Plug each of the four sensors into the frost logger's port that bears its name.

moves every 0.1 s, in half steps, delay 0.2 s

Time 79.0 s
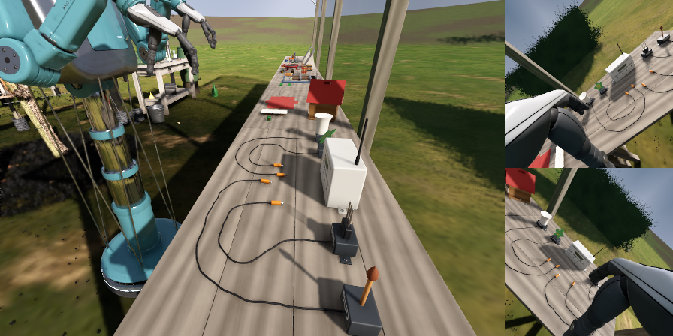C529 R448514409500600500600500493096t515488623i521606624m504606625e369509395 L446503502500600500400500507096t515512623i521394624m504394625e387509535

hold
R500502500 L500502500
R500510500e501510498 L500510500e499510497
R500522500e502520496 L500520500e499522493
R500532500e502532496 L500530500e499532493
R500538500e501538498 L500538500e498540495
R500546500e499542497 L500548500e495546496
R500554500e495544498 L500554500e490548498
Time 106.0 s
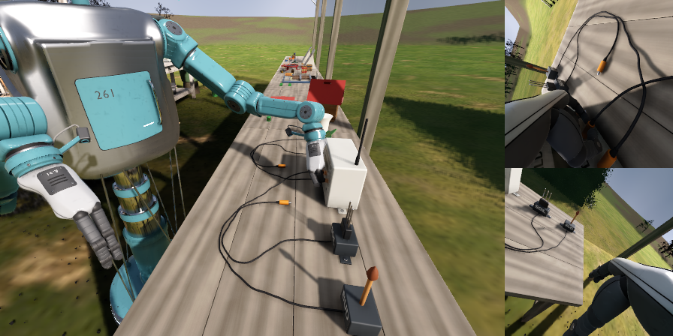C529 R433571321500600500581500441096t515488623i521606624m504606625e358567347 L553600410536592515518478596008t519469607i518438608m507455564e487545468

L487464499t500503500i500497500m500501505
L471454492496498498500m500501504
L453452482492496499500
L435462474487494499500
L425474463486494498500
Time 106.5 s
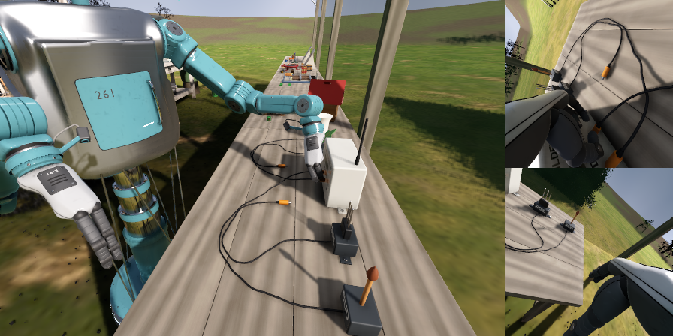C529 R433571321500600500581500441096t515488623i521606624m504606625e358567347 L550593409537592514517479596013t518473607i518433608m507456573e486546471

L421492456484492497500
L420508454482492496500e449548506
L431526459484492497500e445546500
L445538465486494496500
L465544476490496498500
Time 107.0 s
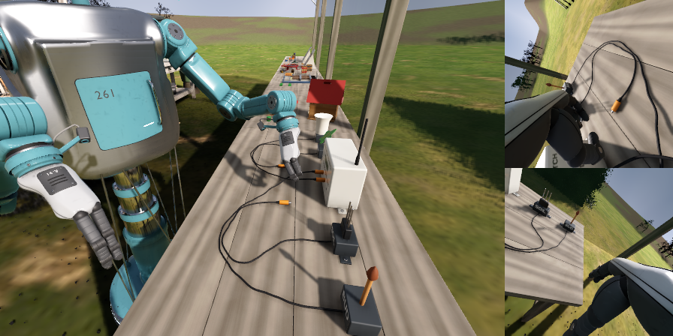C529 R433571321500600500581500441096t515488623i521606624m504606625e358567347 L530588399539592504510492599015t518474607i517432608m507456574e476556477

L481542487492498499500
L495526496496498498500
hold
L500500500
hold
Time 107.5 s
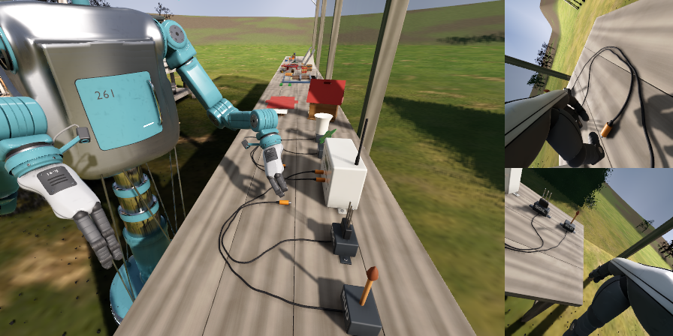C529 R433571321500600500581500441096t515488623i521606624m504606625e358567347 L522598393541591498506500600015t518474607i517432608m507456574e467563477

L500502500
L501520498500502500500
L502538496
L500542496500502500500
L499538497500502500500t500497500i500503500
L500530500t500495500i500505500
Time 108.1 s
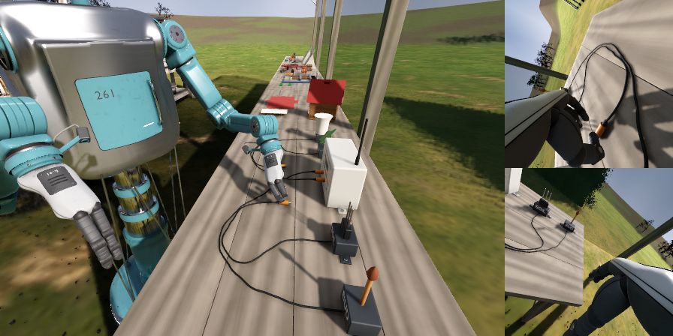C529 R433571321500600500581500441096t515488623i521606624m504606625e358567347 L522603393541591497507500600015t518474607i517432608m507456574e467563476

L500522500
L500512500i501505500
L500506500i501505500
Lt500498500i501505500
L500502500t500498500i501505500
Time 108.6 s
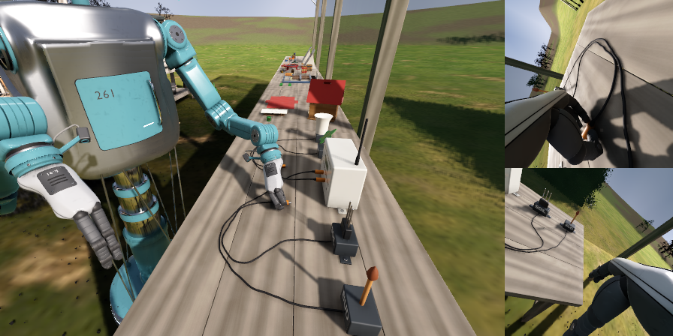C529 R433571321500600500581500441096t515488623i521606624m504606625e358567347 L522609392541591497507500600007t518469607i518438608m507456574e466564476

L500502500t500497500i500505500
Lt500500499i500502499
Lt501495497i501505497m500500498
Lt501491495i502508495m500500497
L500498500t501490495i502509495m500500497
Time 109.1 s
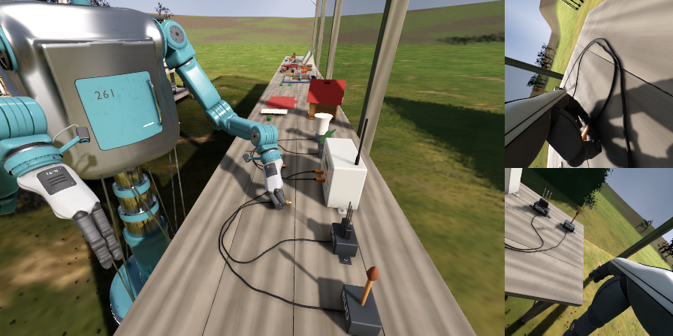C529 R433571321500600500581500441096t515488623i521606624m504606625e358567347 L522609392541591497507500600004t518468607i518443608m507456574e466564475

L499486502t501489495i502511494m500500497
L502472505t500493497i500508496m500500497
L508458517500502500500t500496499i499505498m500500497
L514448532502504501500m500500497
L525446553504504502500m500500497
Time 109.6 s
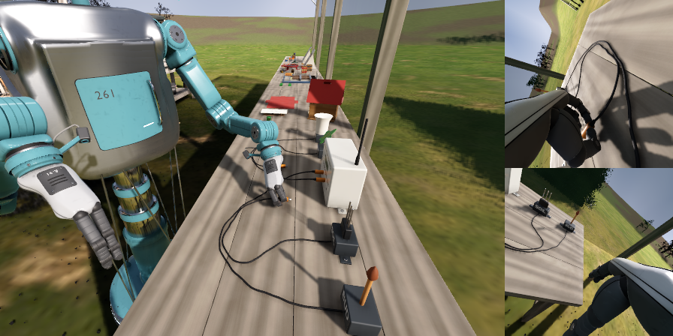C529 R433571321500600500581500441096t515488623i521606624m504606625e358567347 L522606393540591497508500600002t518466606i520443608m507456569e466563476

L533452569505506502500m500500497
L541462581505508502500m500500497
L544474589505508502500e521472551
L549488592507508503500m500499498
L551500588507506503500
